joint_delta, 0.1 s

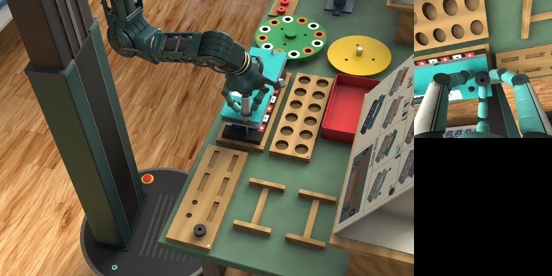R joints 21 -8 118 35 -90 122, 362 -42 121, 0 0 -100, -73 -69 0, 30, tips 0 -25 152, 19 11 152, -20 11 151. Torso joints 803. Base. Camera 563 -1014 1114, -21 64 -74, 97 22 -8

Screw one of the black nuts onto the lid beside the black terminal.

R514552447566338298499t500502500i498499500m500500500 B500500500
